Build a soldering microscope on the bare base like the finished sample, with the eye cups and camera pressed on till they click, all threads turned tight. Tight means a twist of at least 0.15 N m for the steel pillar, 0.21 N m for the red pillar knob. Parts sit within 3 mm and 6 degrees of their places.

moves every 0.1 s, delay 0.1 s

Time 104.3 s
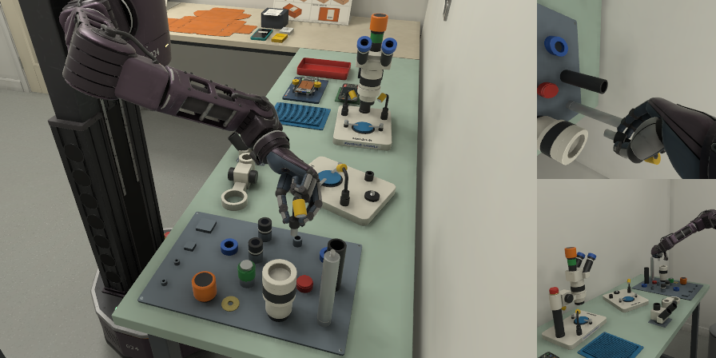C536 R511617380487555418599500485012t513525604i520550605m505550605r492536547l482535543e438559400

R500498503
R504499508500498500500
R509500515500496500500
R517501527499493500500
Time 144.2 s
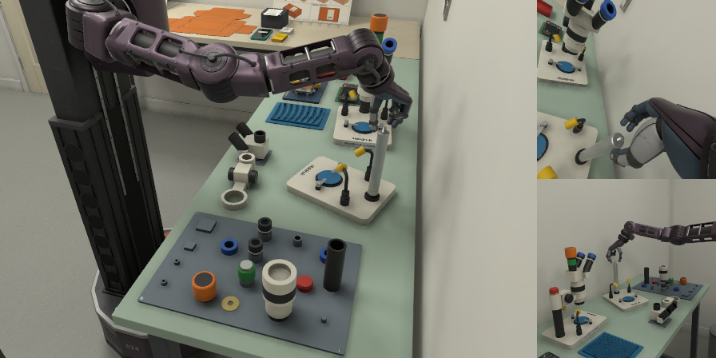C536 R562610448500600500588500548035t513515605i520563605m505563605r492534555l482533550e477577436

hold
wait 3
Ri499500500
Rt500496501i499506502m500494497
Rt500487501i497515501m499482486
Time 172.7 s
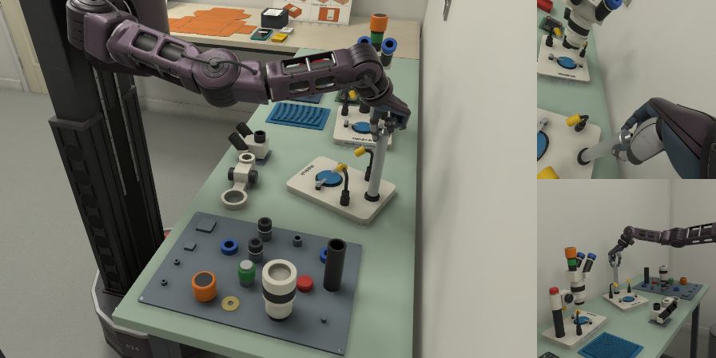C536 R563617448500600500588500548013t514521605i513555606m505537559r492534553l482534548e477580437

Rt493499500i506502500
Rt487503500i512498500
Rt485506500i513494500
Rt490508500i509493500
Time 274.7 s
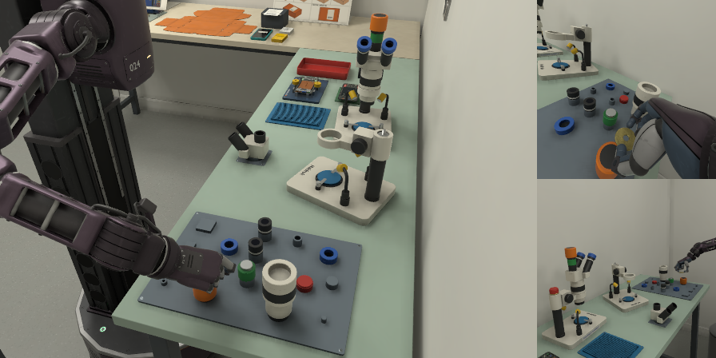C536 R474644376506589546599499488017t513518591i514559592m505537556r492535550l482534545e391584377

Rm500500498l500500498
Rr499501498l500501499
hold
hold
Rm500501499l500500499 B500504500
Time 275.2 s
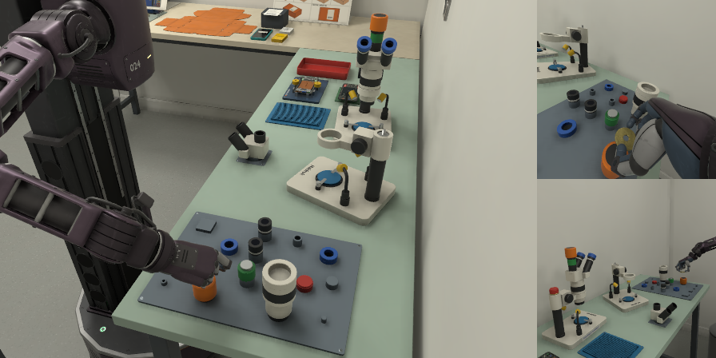C536 R473643377508588546599500484017t513518591i514559592m505537554r491536547l482535543e389579377

B501517500
B501533499
R502498505499500500500 B501543498
B502544499
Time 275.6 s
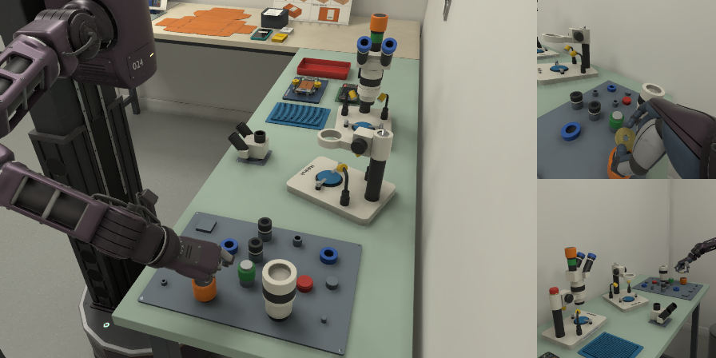C536 R475644382508588547599499484017t513518591i514559592m505538553r491536547l481535542e391579383

B502535499
B501518500
R498502495
hold
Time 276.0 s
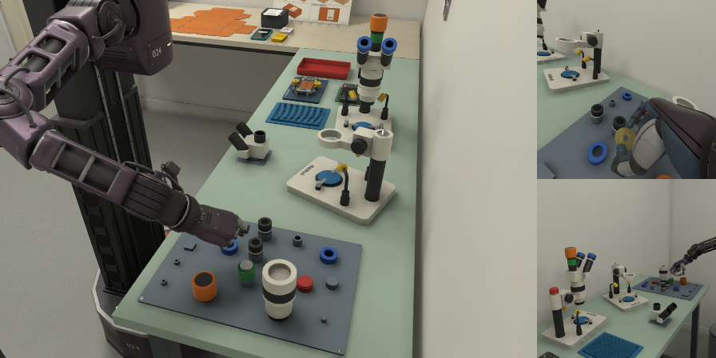C536 R480643399508589546599500484017t513518591i514559592m505538553r491536547l481535542e395579397

hold
hold
hold
R501499502
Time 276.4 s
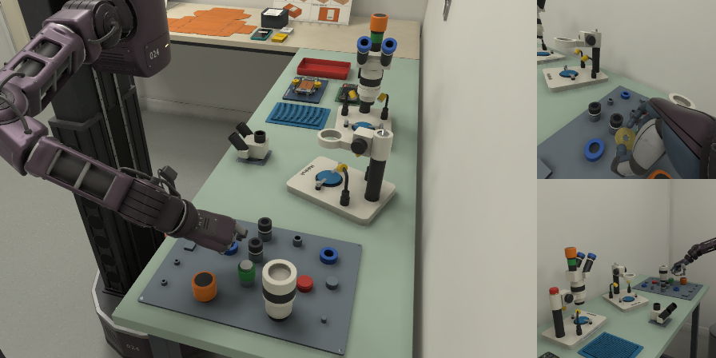C536 R479644396508588546599499484017t513518591i514559592m505538553r491536547l481535542e395579397

hold
hold
hold
hold
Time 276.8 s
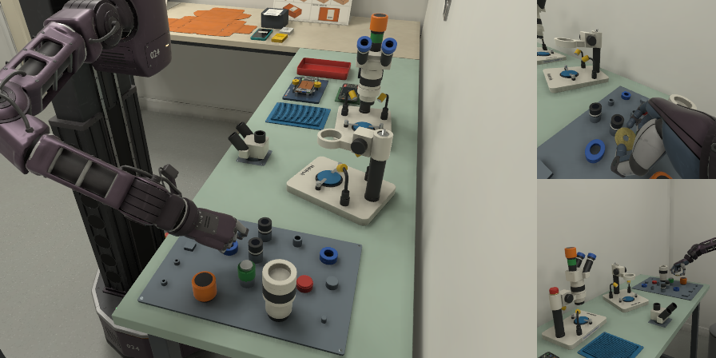C536 R479644397508588546599499484017t513518591i514559592m505538553r491536547l481535542e395579397

R494500503500503500500
R487501506500505500500
R480500512500508499500
R474500516500511499500
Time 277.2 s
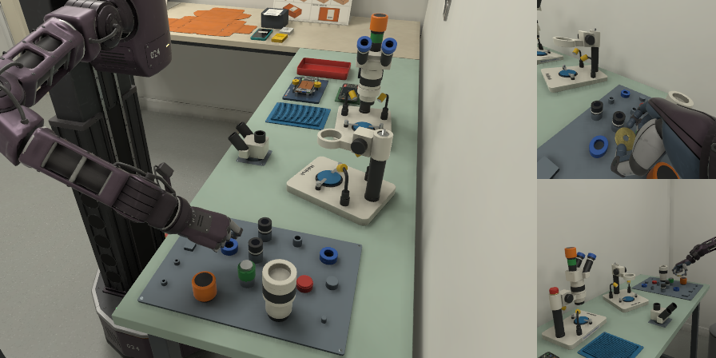C536 R476644398511588546598499479017t513518591i514559592m505538553r491536547l481535542e394574396

R475498519500515501500t499502498i501495498l500500501
R483492524500518501500t499501499i501496499m500499502r500500502l501499502
R499484528500518500500m500499503r500499502
R518479529500517500500t500502499i501495498l501499502
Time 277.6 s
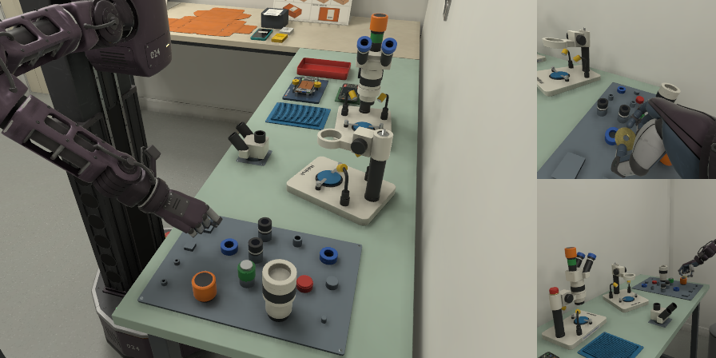C536 R468641407521588542590499457017t513518591i514559592m505537554r491536548l482534544e390558397

R533477526501515501500t500503499
R542477523501514501500i501494498m500500499
R546477519500512500500t500504498r500501499l500501499
R546477517500510500500m500501498
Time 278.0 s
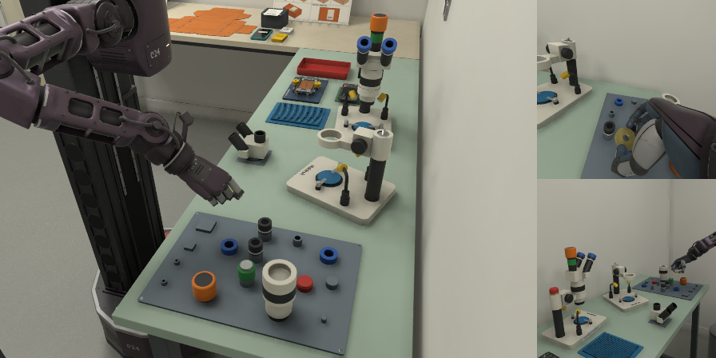C536 R482632417529588536579499439017t513518591i515558592m505537555r491535549l482534545e393562396

R547477517500507500500r500501498e532571506
R549478518500505500500t500504498l500500499
R549479518
R549480517
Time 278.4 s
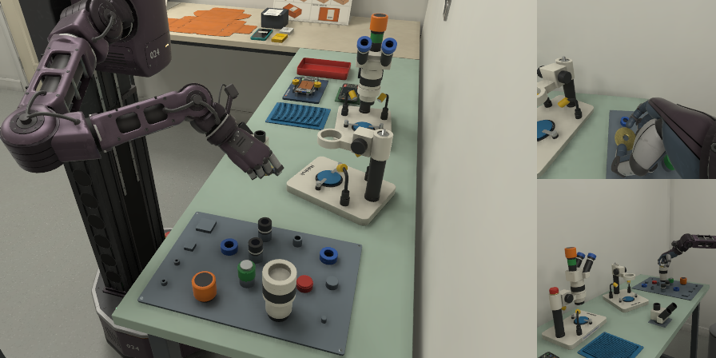C536 R502622424532588534573500432017t513518591i515559592m505538554r491536547l482535543e406590398

R549480517e557509511
R549481518e555491508
R549481518500499500500e552481507
R549482518500498499500e548478509
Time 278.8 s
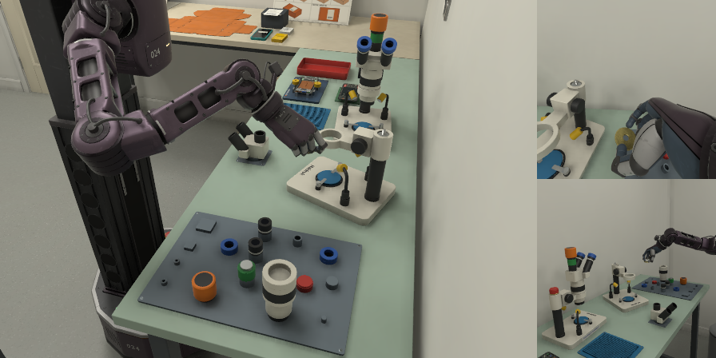C536 R523614432532588534573500432017t513518591i515559592m505538554r491536547l481535543e430596404

R549483518500497499500e546481514
R550485519500495499500e546486521
R549490520500494499500
R548495520500493499500
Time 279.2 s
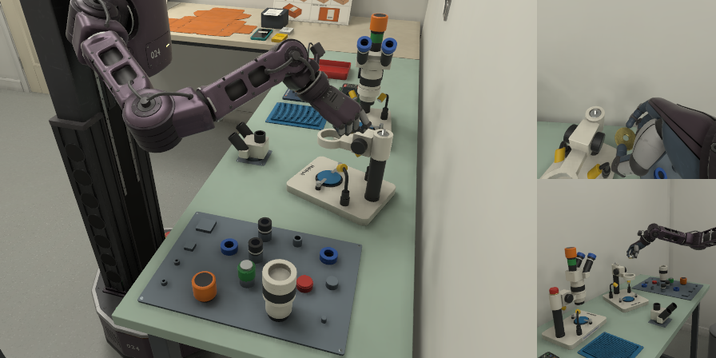C536 R545608440529588536577500437017t513518591i515559592m505538554r491536547l481535543e451588410

R543502518500492499500
R534509515500493499500
R522513510500495499500
R511512505500497499500
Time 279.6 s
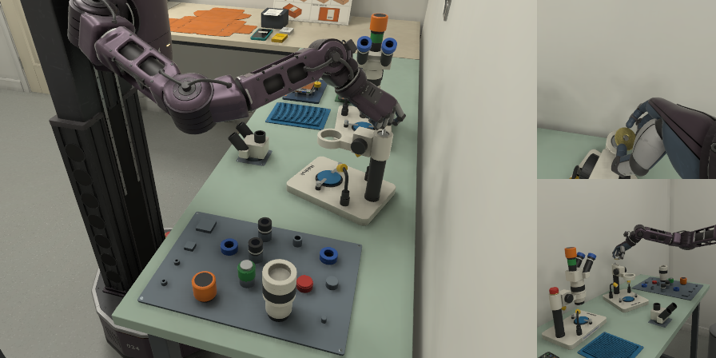C536 R561609447525588539584500446017t513518591i515559592m505538554r491536547l481535543e466586422

R503508502500498499500
R500503501
hold
hold
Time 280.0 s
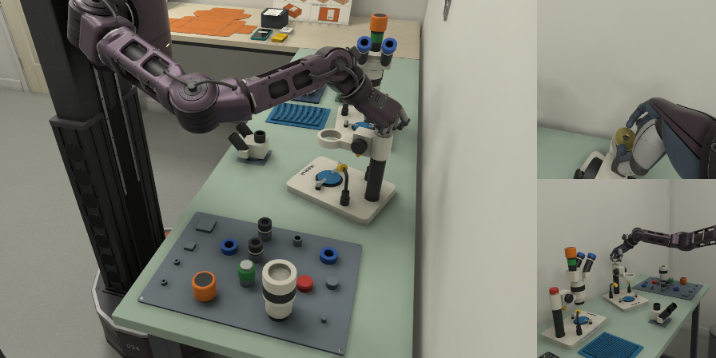C536 R563612448525588540585499448017t513518591i515559592m505538554r491536547l481535543e468587425

hold
hold
R499499500
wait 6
R499500501499500502500
R499500501498500503500
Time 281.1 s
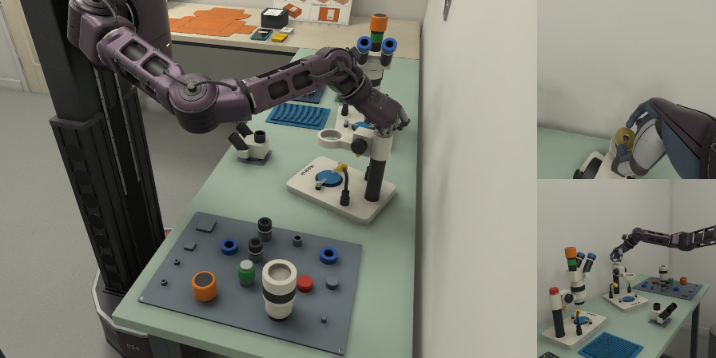C536 R563612448525588540585499448017t513518591i515559592m505538554r491536547l481535543e468587425

R499499502498500504500t501504498i500493497m500500499
R499499502499500504500
hold
hold
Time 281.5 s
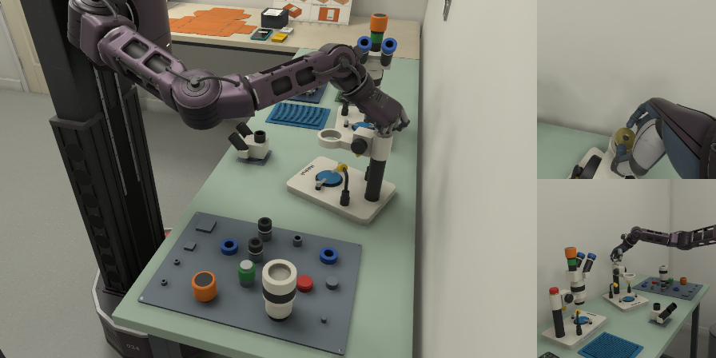C536 R563612448520590538585503448017t514518591i514558592m505538553r491536547l481535543e469585426

R499499502499500500500
R499500502
R499501502
R499502502
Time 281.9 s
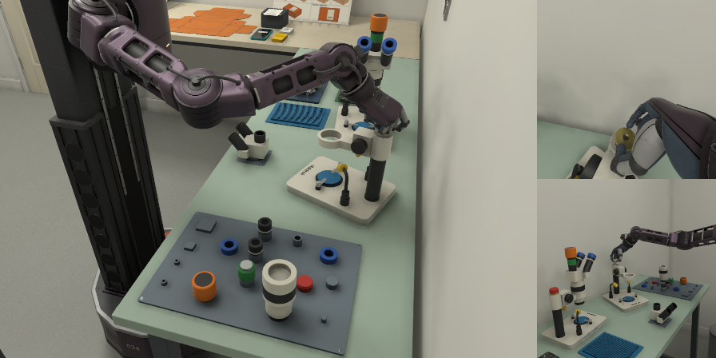C536 R563612448520591537585503448017t514518591i514558592m505538553r491536547l481535543e469585426

R500502501
hold
R501501500
hold
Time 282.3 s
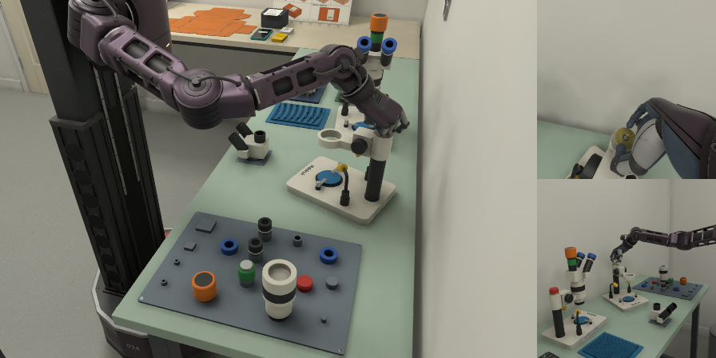C536 R563613448520591537585503448017t514518591i514558592m505538553r491536547l481535543e469586427

R500500501
R499501501
hold
R499503502
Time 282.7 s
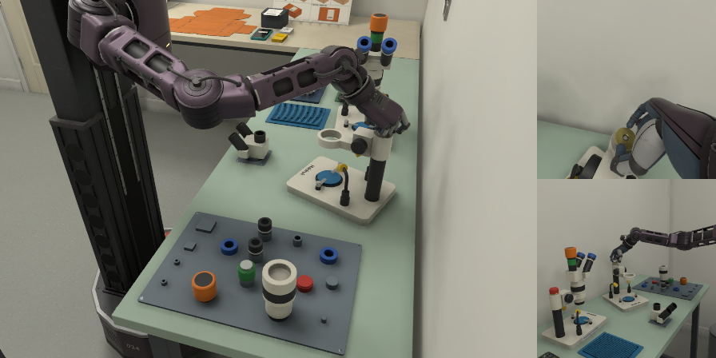C536 R563614448520591537585503448017t514518591i514558592m505538553r491536547l481535543e470586427

R499504502
R499504502
R499503501
R499503501t498502499i501495498m500500501
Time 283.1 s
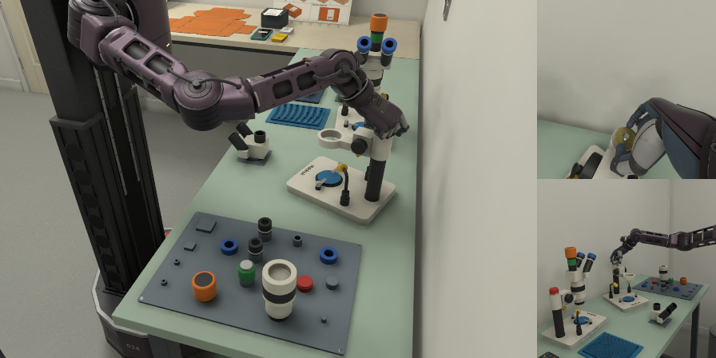C536 R563616448520591537585503448017t514518591i514558592m505538553r491536547l481535543e469587427

R499499501m500499502r500500501l501500501
hold
Rr500499501
hold
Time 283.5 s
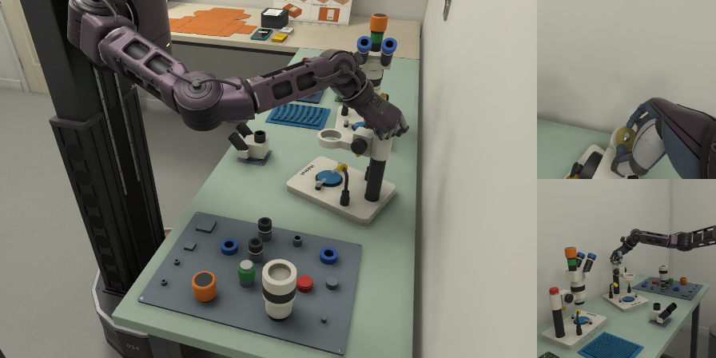C536 R563616448520591537585503448017t513518591i514558592m505537554r491536548l482535544e469587427

hold
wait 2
Rt500501499i500498499
Rt500499500i500501500
Rt500497500i500503500
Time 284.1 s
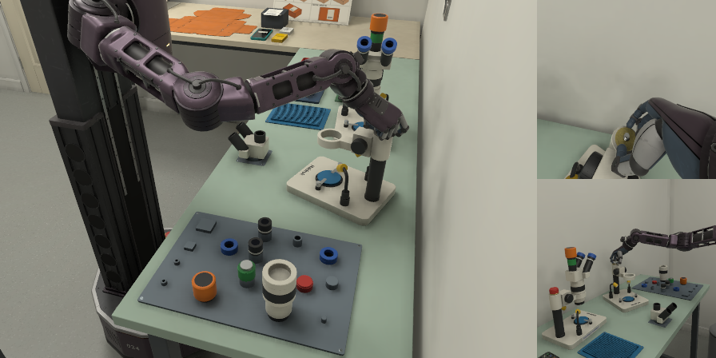C536 R563616448520591537585503448017t513518591i514558592m505537555r491535549l482535544e469587427

Rt499495500i499505500
Rt499494500i499508500m500500503r500500502l500500501
Rm500500505r500499504l500500503
Rm500500505l500499503
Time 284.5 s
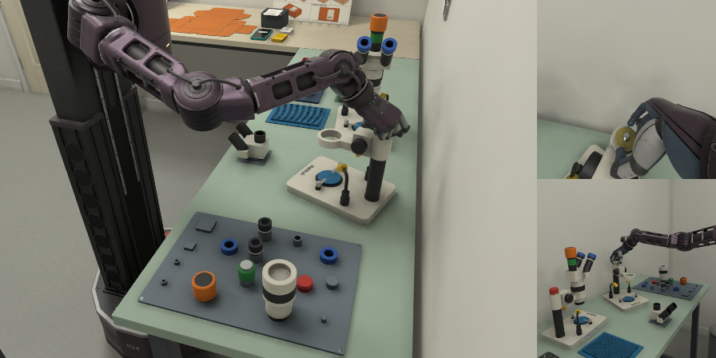C536 R563616448520591537585503448024t512513591i513564592m505537555r491535549l482535544e469587427

Rt501500500m500500504r500500503
Rt501500499m500500503r500500502l500500501
Rl500500501
R499498501r500500502l500500501
R499496501m500500501l500500501
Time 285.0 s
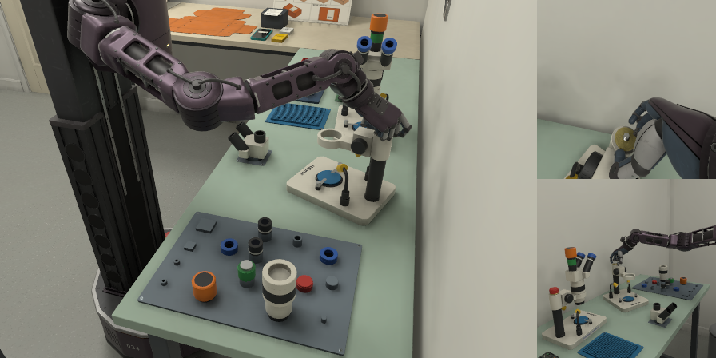C536 R563616448520591537585503448028t513511591i513567592m505537562r492534554l482534548e469587427

R499493501l500500501
R499489501r500499501
R499488501
R500489502l501500501
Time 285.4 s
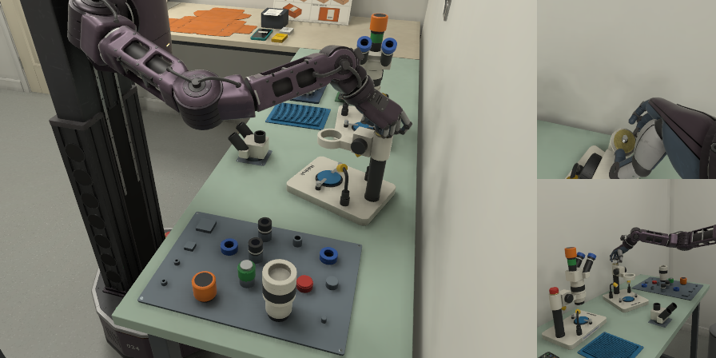C536 R563613448520591537585503448028t513511590i513567592m505537562r492534555l481534549e469586427

R500493502l501499501
hold
R499499501
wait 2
Rt500499502i499501502
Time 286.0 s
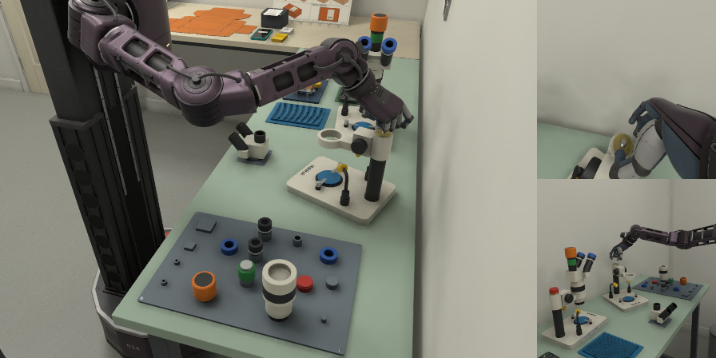C536 R563610448520591537585503448028t513511590i513567592m505537562r492533556l482533550e470584427

Rt502495508i499507509
Rt501489512i499515512
Rt500482511i501516510
Rt499484505i501511503
Rt499489501i501506500
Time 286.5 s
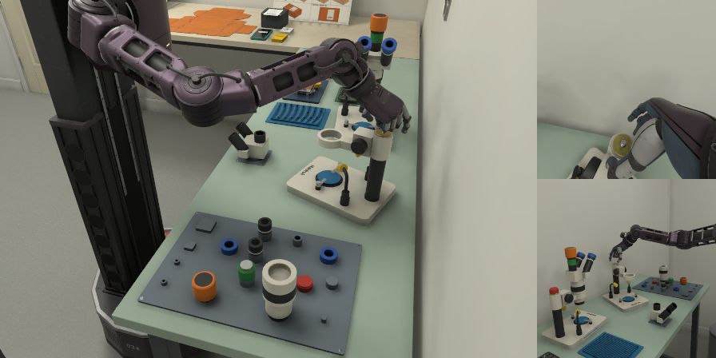C536 R563610448520591537585503448047t514500603i512583604m505537562r492533556l482533550e470584427

Rt499496499
hold
hold
hold
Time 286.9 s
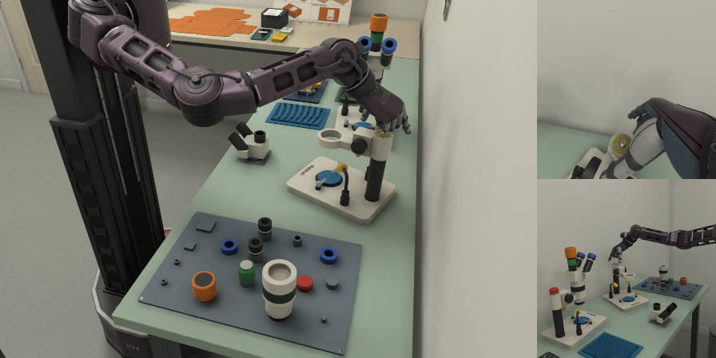C536 R563610448520591537585503448059t513490603i513587604m505537562r492533556l482533550e470584427

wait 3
R498491500499503500500t500511501i500493501
R496482499498505501500t500517501i500488501
R491472493497509502500t500515501i500488500e499480492
R485467486496512503500t500512500e496469486
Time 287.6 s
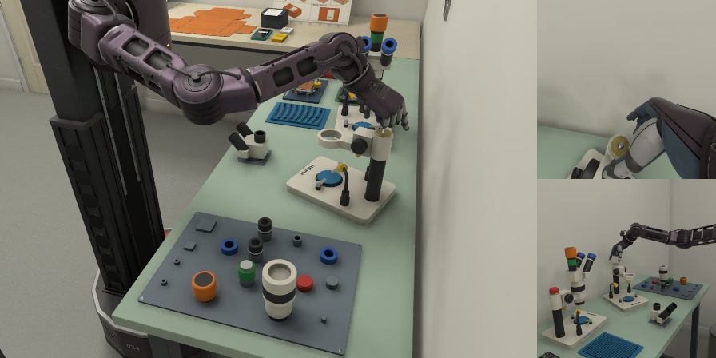C536 R562607447521591535583503444047t513499604i513580606m505537562r492533556l482533550e470583426

R480472474495514504500i500492499e489464480
R477483464495516504500t500507500i500497500m500500499e484467478
R477499458496516504500t500502500i500495500m501500500e482475479
R477512457496516505500t500503500i500496500m500500499e482481481
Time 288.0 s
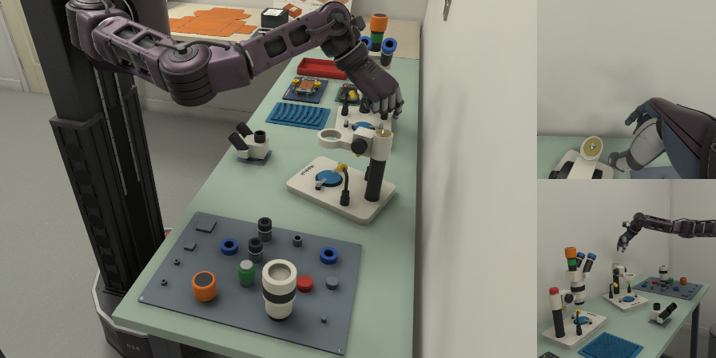C536 R555596436523594525570502429029t513511604i513570605m505537562r492533556l482533550e466569418

R477522459496517505500t500498500i500499500m500500501
R477528463496517505500t500499500i500499500
R476532466497517506500
R476533468497517506500
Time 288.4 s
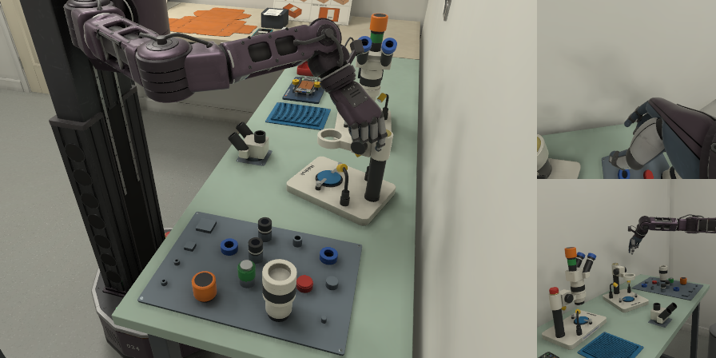C536 R546605418521597514550502413028t513512604i513567605m505537563r492533556l482533550e459567412

R476534471497518505500
R477534473497518505500e498482497
R477535474498518505500
R477533473498518505500
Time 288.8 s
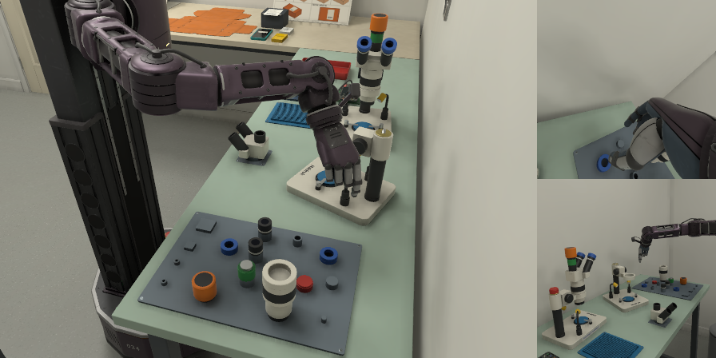C536 R536620404516599506527502404028t513511604i513567605m505537563r492533556l482533550e456568410

R477536476499517506500
R479534477499517506500e511497508
R479535479499518506500e516494512
R481532481499518505500
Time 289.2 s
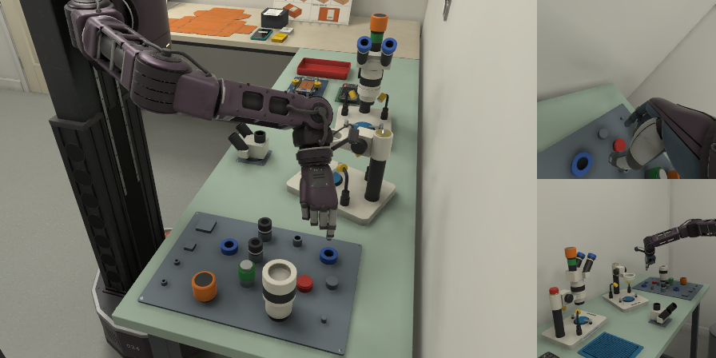C536 R526636393508600501500501400028t513511604i513567605m505537563r492533556l482533550e458569411

R482533484500516505500
R485529486500514504500
R489520491500510503500
R493512496500506502500
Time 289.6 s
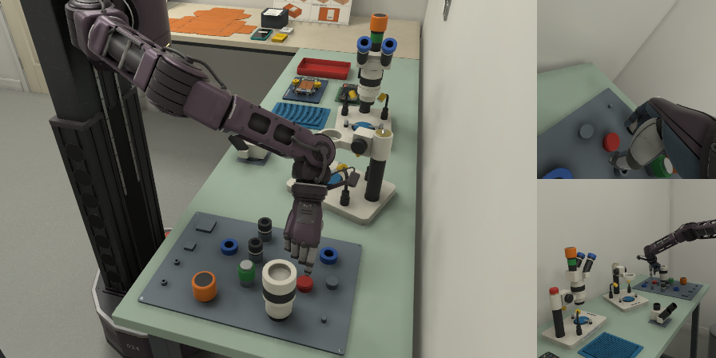C536 R519649385502600500476500403028t513511604i513567605m505537563r492533556l482533550e462576416

R497505500
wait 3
R499499501
hold
hold
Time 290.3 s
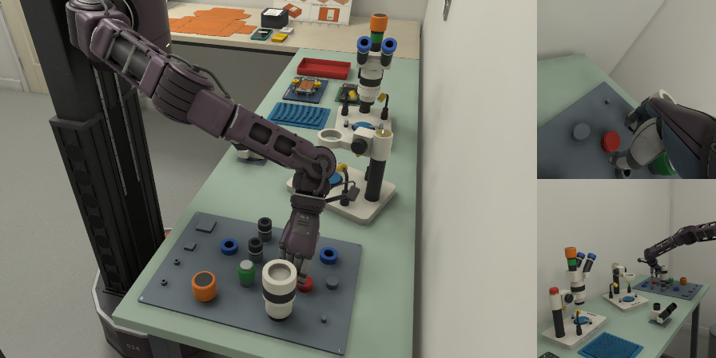C536 R517653383500600500471500404028t513511604i513567605m505537563r492533556l482533550e463579417

R500502500
R500507500
R499512500
R500514500
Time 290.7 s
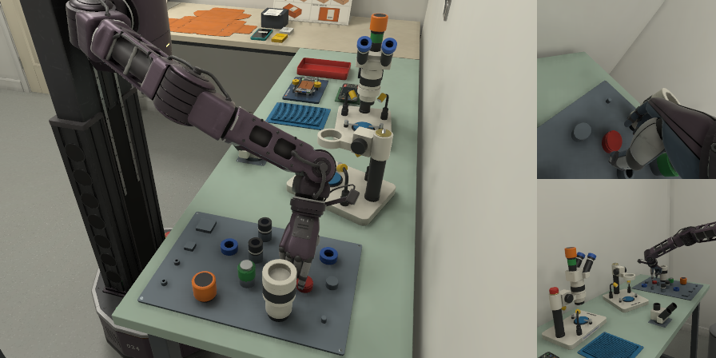C536 R517655383500600500471500404028t513511604i513567605m505537563r492533556l482533550e464580418

R500513501
R499509501
R499504501
hold
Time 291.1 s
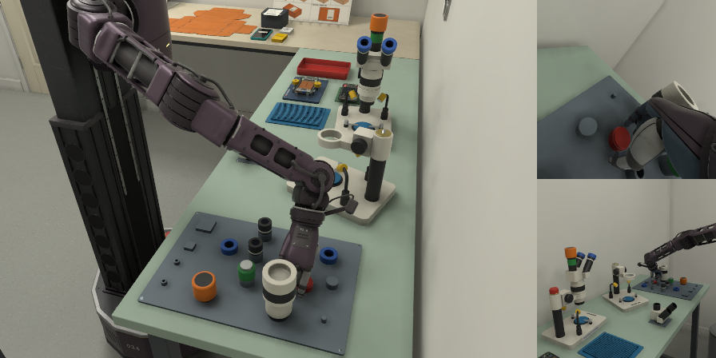C536 R517660383500600500471500404028t513511604i513567605m505537563r492533556l482533550e465584421

hold
Rt500505500i500495500
hold
Rt500505500i500495500
Rt500504500i500495500
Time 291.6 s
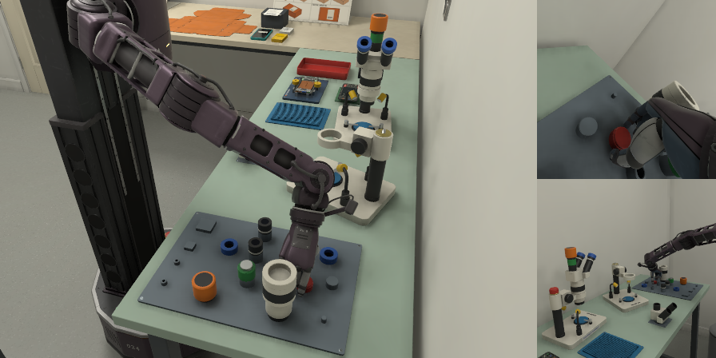C536 R517660383500600500471500404022t513515604i513563605m505537563r492533556l482533550e465585421

Rt500504500
Rt500504500i500495500
Rt500501500i500499500
Rt500506499i500494499m500500499r500501499
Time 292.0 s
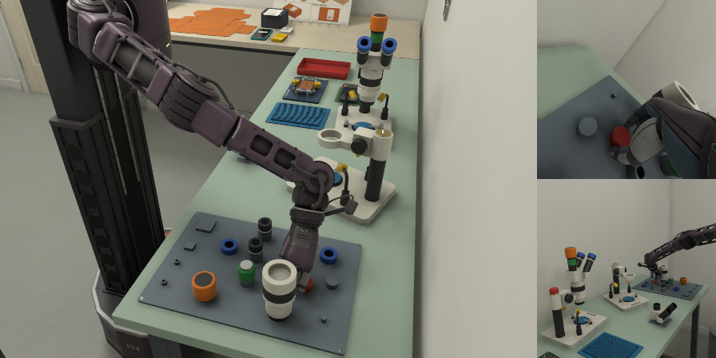C536 R517660383500600500471500404017t513518605i513560606m505537563r492533556l482533550e465585421

Rt500511497i501489497m500500497r500500498l500500498
Rt501515496i502485496r500500497
Rm500500497l501500498
Rt501515497i502485496m500500497r500500498l501500498
